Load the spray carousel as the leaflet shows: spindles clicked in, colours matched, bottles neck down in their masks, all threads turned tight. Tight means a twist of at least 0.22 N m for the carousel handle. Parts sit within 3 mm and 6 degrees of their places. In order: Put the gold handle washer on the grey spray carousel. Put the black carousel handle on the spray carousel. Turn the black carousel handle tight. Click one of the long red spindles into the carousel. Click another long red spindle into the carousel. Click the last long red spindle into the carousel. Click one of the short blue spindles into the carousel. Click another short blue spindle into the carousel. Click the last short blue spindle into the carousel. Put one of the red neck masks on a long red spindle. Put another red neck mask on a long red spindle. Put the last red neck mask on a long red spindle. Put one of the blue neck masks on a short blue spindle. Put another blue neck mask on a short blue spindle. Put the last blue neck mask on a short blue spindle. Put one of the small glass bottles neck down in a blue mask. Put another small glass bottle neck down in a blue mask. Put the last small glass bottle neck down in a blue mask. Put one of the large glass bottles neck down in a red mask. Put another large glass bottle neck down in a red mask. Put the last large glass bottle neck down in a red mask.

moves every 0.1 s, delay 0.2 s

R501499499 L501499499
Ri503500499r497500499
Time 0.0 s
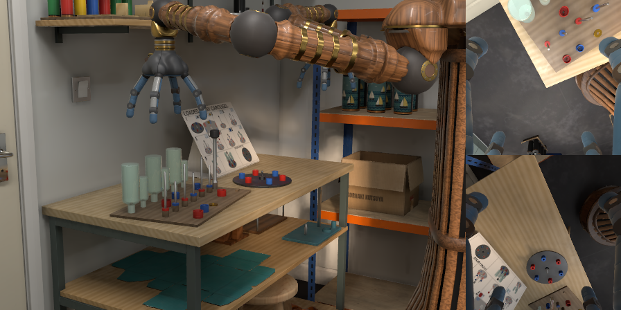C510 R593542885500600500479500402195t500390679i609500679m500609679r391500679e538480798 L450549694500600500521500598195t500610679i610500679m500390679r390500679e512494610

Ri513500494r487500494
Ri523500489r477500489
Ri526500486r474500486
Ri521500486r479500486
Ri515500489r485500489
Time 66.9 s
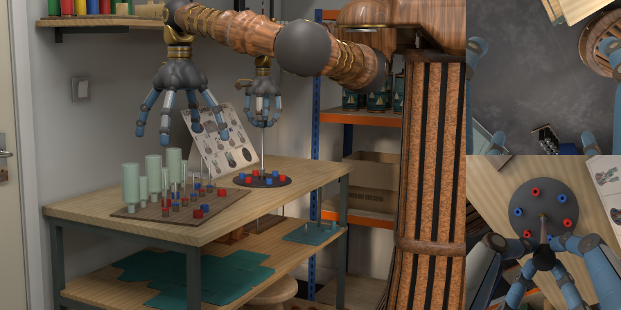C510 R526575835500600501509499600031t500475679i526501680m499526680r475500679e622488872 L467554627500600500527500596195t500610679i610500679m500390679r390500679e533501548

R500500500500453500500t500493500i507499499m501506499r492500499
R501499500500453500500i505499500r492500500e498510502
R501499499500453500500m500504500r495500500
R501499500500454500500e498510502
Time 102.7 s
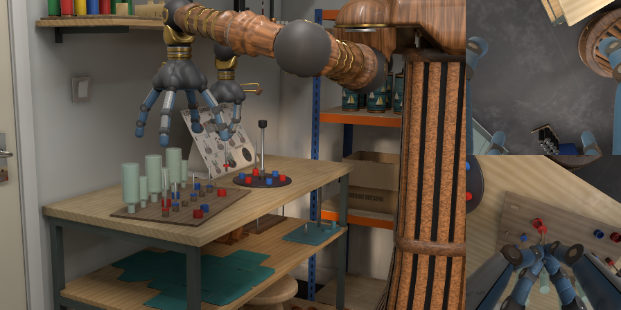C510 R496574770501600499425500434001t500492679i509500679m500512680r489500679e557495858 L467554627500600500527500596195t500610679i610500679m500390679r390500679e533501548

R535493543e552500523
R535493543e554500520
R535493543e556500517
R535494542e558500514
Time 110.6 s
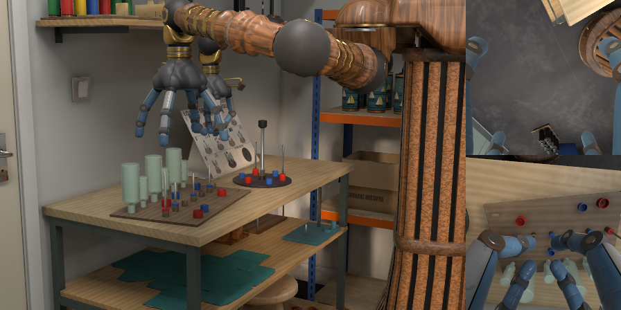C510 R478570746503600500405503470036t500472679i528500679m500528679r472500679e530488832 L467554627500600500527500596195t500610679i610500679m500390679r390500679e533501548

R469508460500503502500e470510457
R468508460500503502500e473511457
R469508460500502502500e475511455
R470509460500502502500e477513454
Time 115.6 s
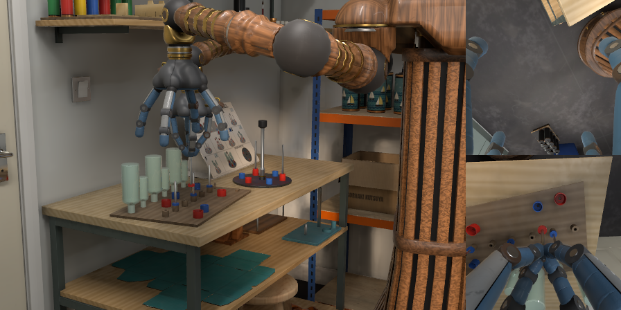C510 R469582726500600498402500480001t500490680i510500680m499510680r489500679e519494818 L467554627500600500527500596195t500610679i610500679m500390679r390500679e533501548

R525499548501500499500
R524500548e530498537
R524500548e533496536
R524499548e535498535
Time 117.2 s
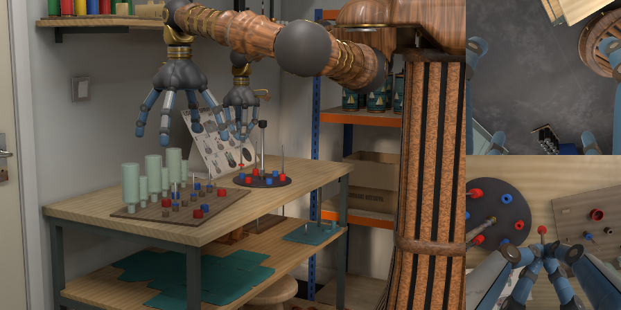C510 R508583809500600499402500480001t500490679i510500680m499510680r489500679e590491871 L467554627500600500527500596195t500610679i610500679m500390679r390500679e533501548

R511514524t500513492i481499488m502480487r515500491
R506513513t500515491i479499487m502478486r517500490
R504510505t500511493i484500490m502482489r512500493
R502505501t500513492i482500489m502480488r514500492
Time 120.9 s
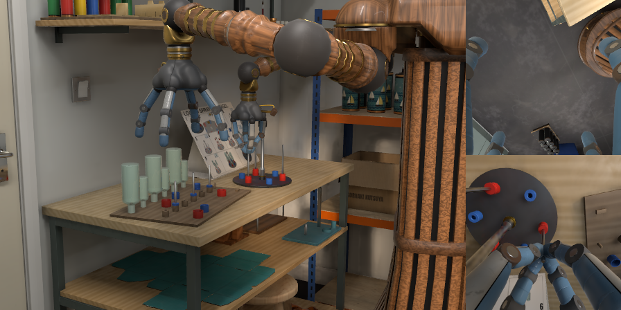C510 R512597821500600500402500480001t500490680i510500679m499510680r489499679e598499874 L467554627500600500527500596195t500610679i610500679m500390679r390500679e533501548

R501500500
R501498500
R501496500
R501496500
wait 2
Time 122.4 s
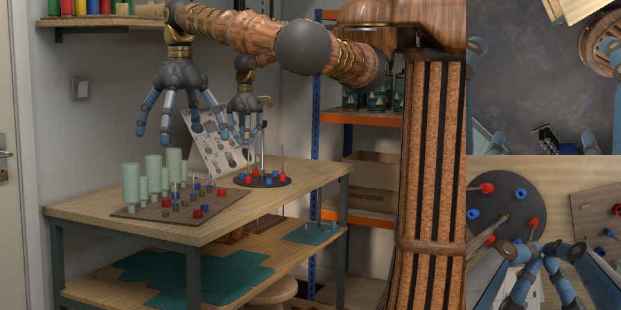C510 R506588812500600500401500483010t500484679i514500679m499514679r485499678e587495871 L467554627500600500527500596195t500610679i610500679m500390679r390500679e533501548

R467507463498506502500t500493500e454510485
R467508464498506502500e455512483
R468509466499505502500e456512481
R471508470499504502500e463510482
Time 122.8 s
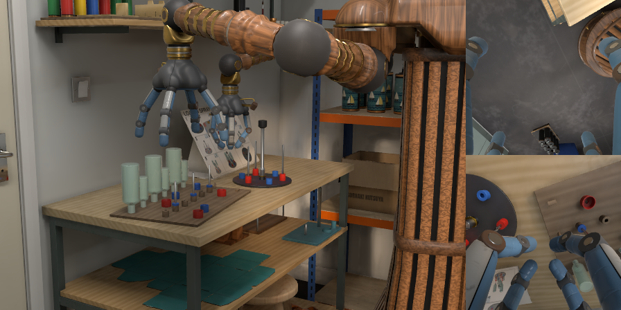C510 R492590796499600498400499493035t500472679i527500678m500528678r472500678e567498864 L467554627500600500527500596195t500610679i610500679m500390679r390500679e533501548

R477507475499504502500
R484505483499503502500
R491503490
R497501496
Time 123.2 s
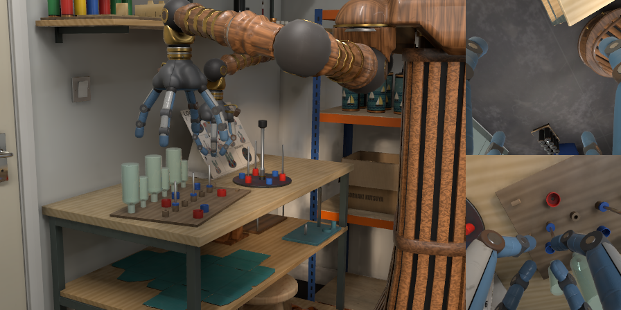C510 R479594783498600497400498500037t500472679i528500679m500529679r471500678e554502857 L467554627500600500527500596195t500610679i610500679m500390679r390500679e533501548

R500499500
R501499501
hold
hold
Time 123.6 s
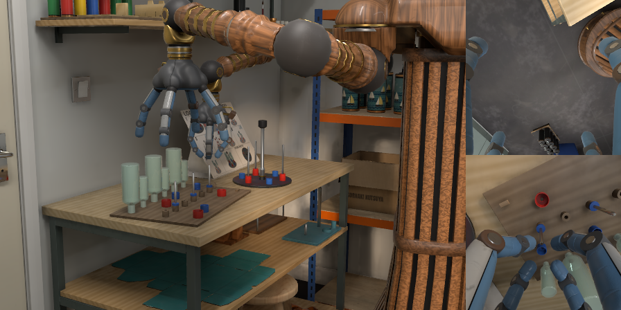C510 R477595782497600497400497500037t500472679i528500679m500529679r471500678e553503856 L467554627500600500527500596195t500610679i610500679m500390679r390500679e533501548

hold
hold
R502499502
hold
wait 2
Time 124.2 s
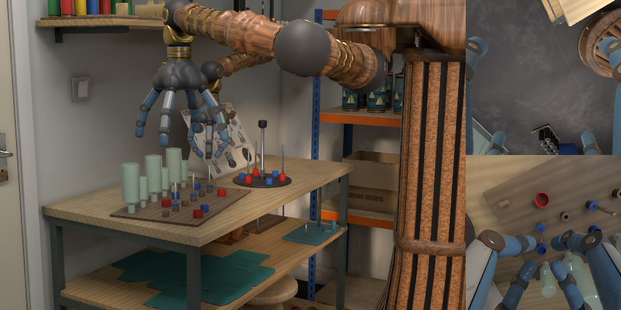C510 R478595782496600497400496500037t500472679i528500679m500529679r471500678e553503857 L467554627500600500527500596195t500610679i610500679m500390679r390500679e533501548

R501503500t500505500i496500500m500496500r504500500
R501508500
R501514501t500505500i495500500m500495500r504500500
R501518501t500505500i495500500m500495500r504500500e497508499
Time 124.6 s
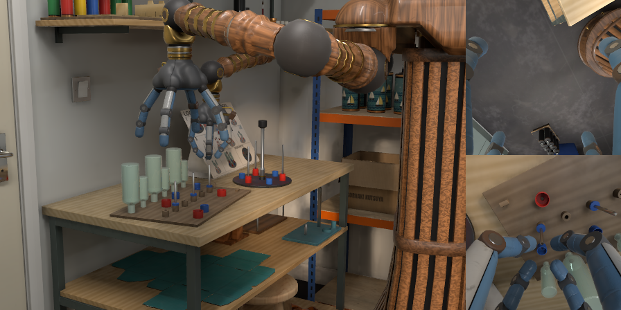C510 R477596782496600497400496500031t500475679i526500679m500526679r474500679e553504857 L467554627500600500527500596195t500610679i610500679m500390679r390500679e533501548

R501519501500501501500t500505500i495500500m500495500r504500500
R501518501t500505500i495500500m500495500r504500500
R502513500t500505500i495500500m500495500r505500500
R501508500t500505500i495500500m500495500r505500500
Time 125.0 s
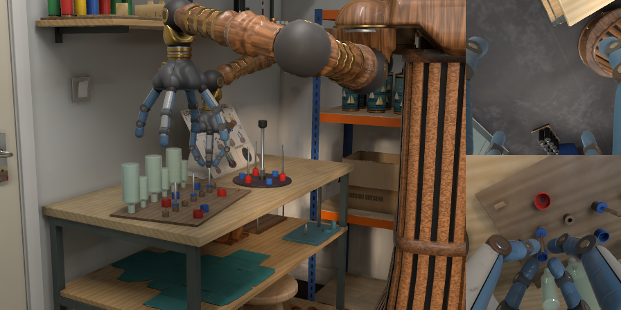C510 R477605782496600497400496501020t500481679i520500679m500521679r478500679e552508856 L467554627500600500527500596195t500610679i610500679m500390679r390500679e533501548

R501503500t500505500i495500500m500495500r505500500
Rt500505500i494500500m500494500r505500500
Rt500505500i494500500m500494500r505500500
Rt500505500i494500500m500494500r505500500
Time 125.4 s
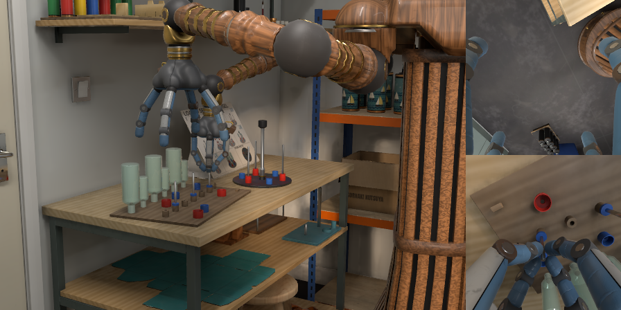C510 R477607782496600497400496501008t500487679i515500679m500515679r483500679e552510856 L467554627500600500527500596195t500610679i610500679m500390679r390500679e533501548

Rt500501499i493500499r506500499
R501500501m500499499r506500500
Ri497500498m500499498r504500499
Rt500508496i491500494m500490494r508500495
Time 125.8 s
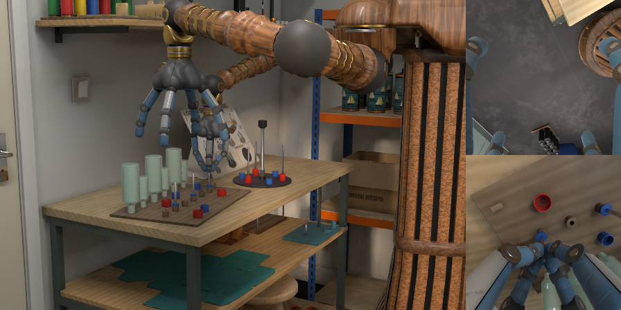C510 R477607782496600497400496501004t500488679i511500681m500512681r487500680e552510856 L467554627500600500527500596195t500610679i610500679m500390679r390500679e533501548

Rt500513494i484500490m500482490r515500490
Rt500514493i481500488m500480489r517500488
Rt500510494i484500491m500484491r514500491
R501495501
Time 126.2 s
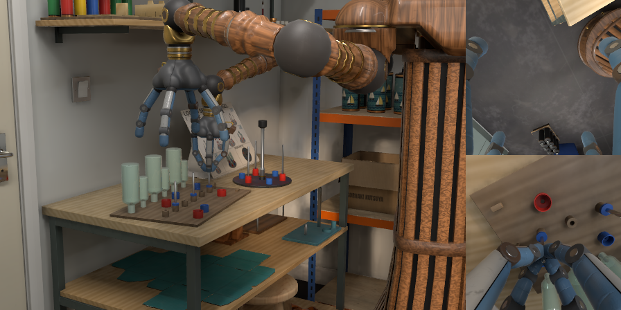C510 R477607782496600497400496501001t500491679i510500679m500512679r488500679e552510856 L467554627500600500527500596195t500610679i610500679m500390679r390500679e533501548

R502490501
R504482502t500510495i485500491
R506476504e505485502
R513472509
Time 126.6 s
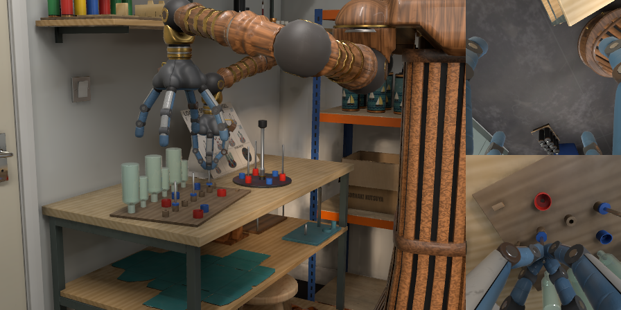C510 R478603782496600496400496501001t500490679i509500679m500511680r488500679e553507857 L467554627500600500527500596195t500610679i610500679m500390679r390500679e533501548

R521470514500500499500
R530471520t500511494i484500491m500483491r516500491
R536472525499500499500t500512493i482500489m500481489r518500489e539481517
R539473528t500513492i480500488m500479488r520500488
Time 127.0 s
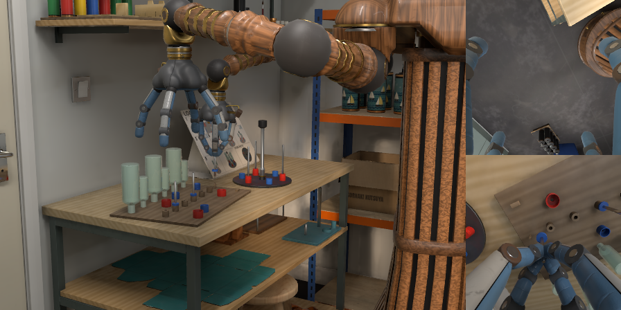C510 R486590788496600497400496501001t500491679i509500679m500512680r488500679e563499862 L467554627500600500527500596195t500610679i610500679m500390679r390500679e533501548

R540473528t500514492i480500487m500478487r521500487
R541474527500500498500
R540474528e549483510
R540475529500500498500e550484507
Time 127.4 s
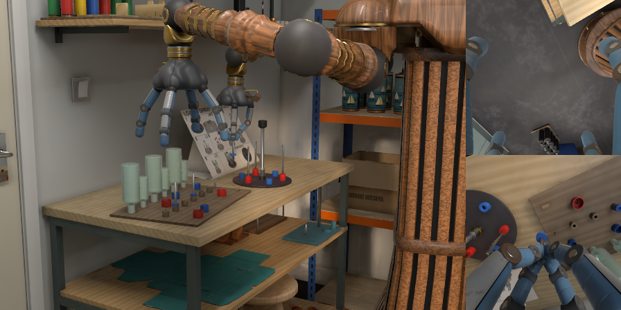C510 R503579800496600496400496501001t500491679i509500679m500511680r488500679e584492869 L467554627500600500527500596195t500610679i610500679m500390679r390500679e533501548

R541476529e552487505
R541478530e554491503
R541480533500500498500e555494501
R540484535e554497498
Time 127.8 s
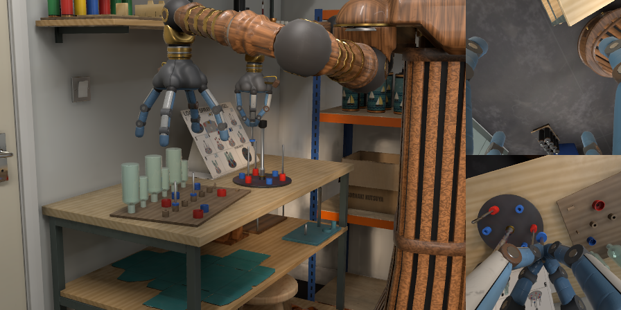C510 R520568813497600496400497501001t500491679i509500679m500511680r488500679e609485872 L467554627500600500527500596195t500610679i610500679m500390679r390500679e533501548

R537487536e553499496
R531494539e548505496
R525501542500500500500e540509495
R516511543e530515498
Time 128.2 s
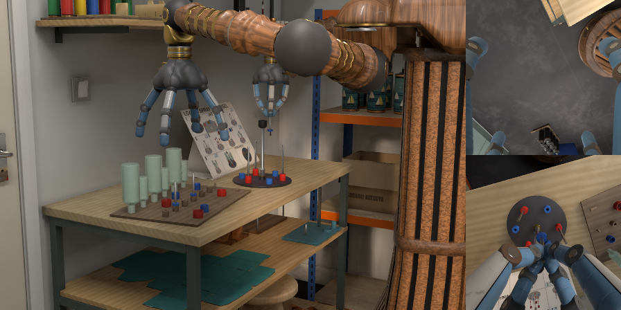C510 R536563829498600496400498501001t500491679i509500679m500511680r488500679e634486870 L467554627500600500527500596195t500610679i610500679m500390679r390500679e533501548

R509520541500500501500e519517499
R504530534501500501500
R502537525
R501545514501500501500
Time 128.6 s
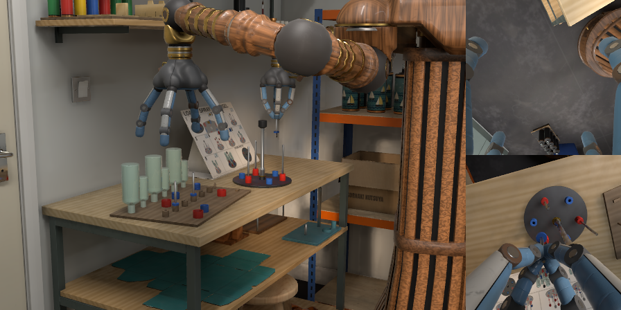C510 R540571846497600495400497501001t500491679i509500679m500511680r488500679e645494870 L467554627500600500527500596195t500610679i610500679m500390679r390500679e533501548

R501549505e498529505
R500547500e493523504
R500540499
R501529499
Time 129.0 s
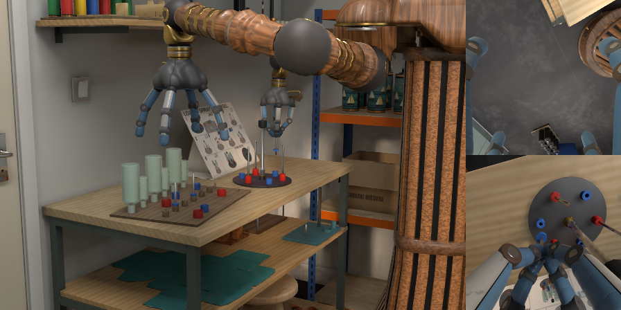C510 R540592850496600495400496500001t500491679i509500679m500511680r488500679e645505872 L467553627500600500527500596195t500610679i610500679m500390679r390500679e533501548

R501517499
R501508499
hold
hold
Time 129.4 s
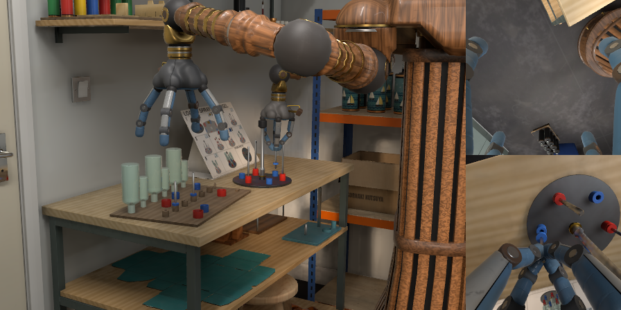C510 R540601850496600496400496501001t500491679i509500679m500511680r488500679e644511872 L467554627500600500527500596195t500610679i610500679m500390679r390500679e533501548

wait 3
R500499499
hold
R501499499
hold
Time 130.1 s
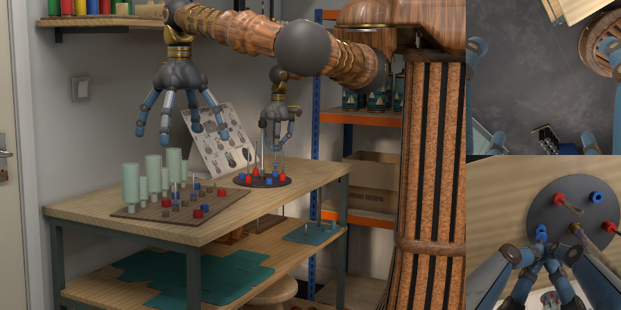C510 R540601850496600496400496500001t500491679i509500679m500511680r488500679e644511872 L467554627500600500527500596195t500610679i610500679m500390679r390500679e533501548

hold
R501500500
R501501500
R501502500
R501502499
R501503499
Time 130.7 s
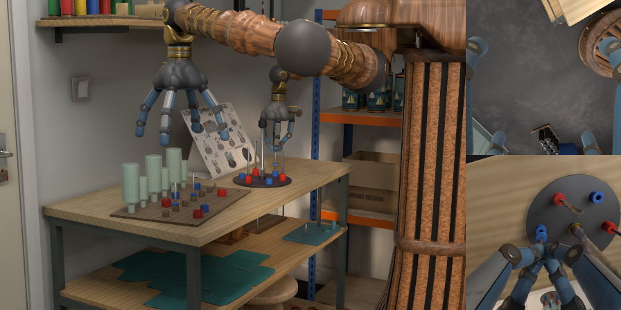C510 R540601850496600496400496501001t500491679i509500679m500511680r488500679e644512872 L467554627500600500527500596195t500610679i610500679m500390679r390500679e533501548

R501504500t499514492i481500488r521501486
R501505500
R501505499
R501505499t499512493i484500490m501481489r519500488
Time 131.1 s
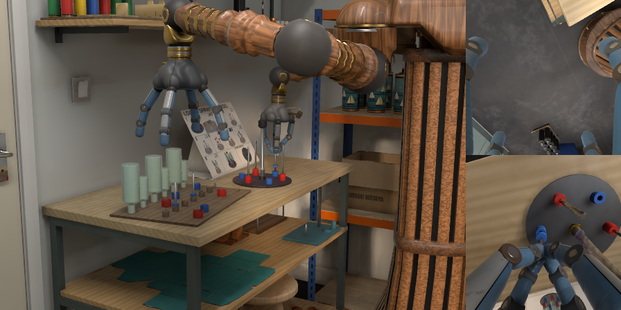C510 R540603850496600496400496501001t500491679i509500679m500511680r488500679e644513872 L467554627500600500527500596195t500610679i610500679m500390679r390500679e533501548

R501505500t499510494i487500492m501484491r516500490
R501505500t499510494
R501505499t499510494i486500492
R501505499t499510494
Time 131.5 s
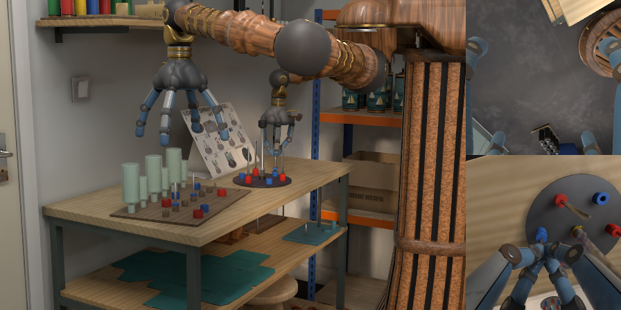C510 R540606850496600496400496501001t500491679i510500680m500511680r488500679e644515872 L467554627500600500527500596195t500610679i610500679m500390679r390500679e533501548

R501505499
R501505499t499511494i485500491m500483490e496499502
R501508500t499512493i483500490m500481489r518500489e497500501
R501510500t499513492i481500488m499479487r520500487e497504501
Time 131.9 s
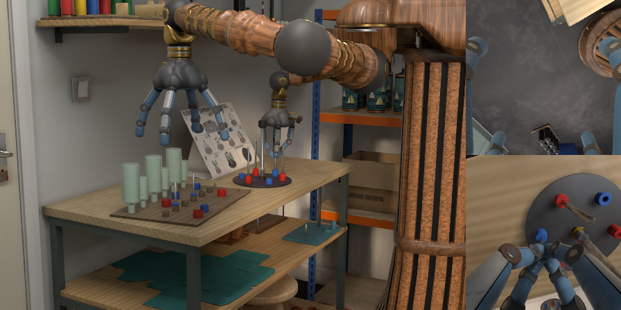C510 R540607850496600496400496501001t500491679i510500680m500511680r489500679e643515872 L467554627500600500527500596195t500610679i610500679m500390679r390500679e533501548

R501500500500500500500t500514492i479500487m500478486r519500488
hold
hold
hold
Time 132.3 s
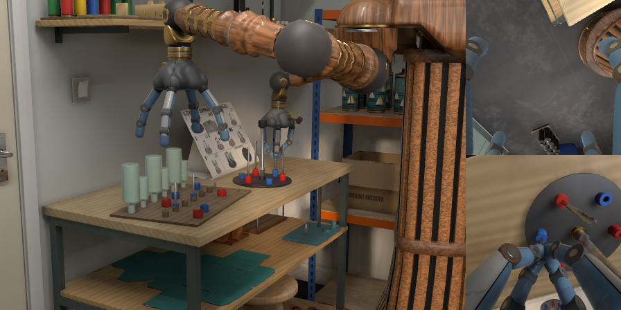C510 R540608850496600496400496501001t500491679i509500679m500511680r489500679e643515872 L467554627500600500527500596195t500610679i610500679m500390679r390500679e532502548

hold
hold
R501497499
R501495499
